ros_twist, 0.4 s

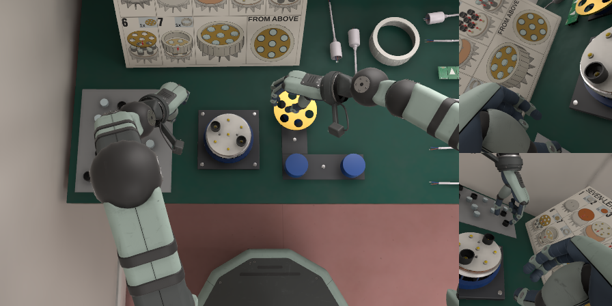R 534 19 131, -16 33 -93, 56 81 19, 17, tips 12 25 104, 20 55 105, 5 55 105, -9 34 55. L 542 246 74, 0 0 -100, -87 49 0, 20, tips 13 -17 105, 13 -62 105, 6 -37 62, -8 -34 55. Base. Camera 202 140 1106, 23 -1 -97, -1 -100 1

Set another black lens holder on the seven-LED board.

right_twist: {linear: {x: 0.000, y: 0.002, z: 0.000}, angular: {x: 0.00, y: 0.00, z: 0.00}}
right_gripper: {position: 0.018}
right_thumb: {thumb_x: 0.000, thumb_y: 0.000, thumb_z: 0.000}
right_index: {index_x: 0.000, index_y: 0.000, index_z: 0.000}
right_middle: {middle_x: 0.000, middle_y: 0.000, middle_z: 0.000}
right_ring: {ring_x: 0.000, ring_y: 0.000, ring_z: 0.000}
left_twist: {linear: {x: 0.069, y: 0.150, z: -0.056}, angular: {x: 0.02, y: 0.01, z: 0.00}}
left_gripper: {position: 0.020}
left_thumb: {thumb_x: 0.000, thumb_y: 0.000, thumb_z: 0.000}
left_index: {index_x: 0.000, index_y: 0.000, index_z: 0.000}
left_middle: {middle_x: 0.000, middle_y: 0.000, middle_z: 0.000}
left_ring: {ring_x: 0.000, ring_y: 0.000, ring_z: 0.000}
cmd_vel: {linear: {x: 0.000, y: 0.000}, angular: {z: 0.000}}
